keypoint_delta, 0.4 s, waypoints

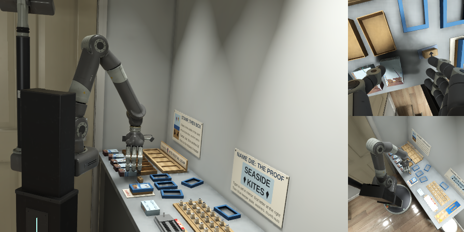R -171 585 1680, 1 100 -8, 12 -8 -99, 97, tips 0 -61 176, 30 59 178, 0 59 178, -30 59 178. Base. Camera 658, 1 18 98, 100 -7 0

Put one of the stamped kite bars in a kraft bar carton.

R477500525446498490564503528t500499500i500500500m500500500r500500500 B500500500
